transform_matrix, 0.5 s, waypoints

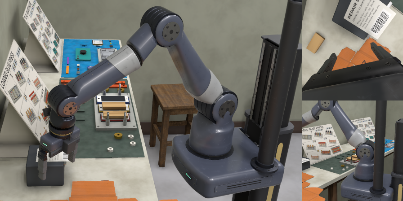R 593 62 101, 7 -13 -99, -84 -54 1, 105. Base. Camera 817 1228 900, -35 -83 -44, -93 36 7
matrix: 0.539 -0.840 0.069 0.593 -0.830 -0.543 -0.129 0.062 0.146 0.013 -0.989 0.101; gripper: 0.105
base: 0.000 0.000 0.000

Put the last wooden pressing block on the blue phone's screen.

matrix: 0.774 -0.558 0.298 0.710 -0.517 -0.829 -0.211 0.094 0.365 0.009 -0.931 0.077
